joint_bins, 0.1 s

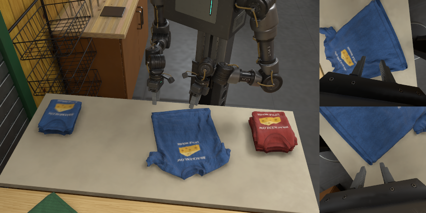R joints -9 2 -26 116 -26 -92 -57, 336 -72 100, 22 13 -97, 92 31 25, 41. L joints -7 21 -46 130 -20 -96 -18, 274 115 126, 29 -6 -95, -96 -5 -29, 41. Torso joints 935. Base. Camera 1289 663 1205, -58 -43 -69, -59 80 0

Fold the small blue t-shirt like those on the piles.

128 126 128 127 132 125 136 104 127 119 142 124 138 124 93 104 128 128 128 128
